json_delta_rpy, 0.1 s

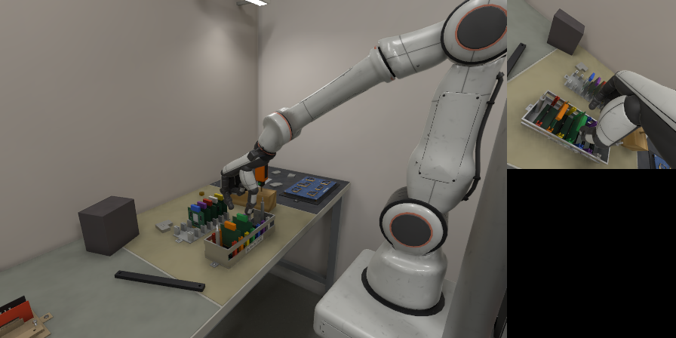R 514 74 128, 0 -1 -100, 99 12 0, 27, tips 21 33 176, 21 100 178, 9 63 101, -14 56 91, -31 57 81. Base. Camera -31 611 494, 64 -71 -30, -74 -67 -1

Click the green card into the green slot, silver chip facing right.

{"arm": {"position": {"x": 6.2, "y": 0.5, "z": -0.9}, "little": {"little_x": -0.4, "little_y": -0.2, "little_z": 1.7}}}
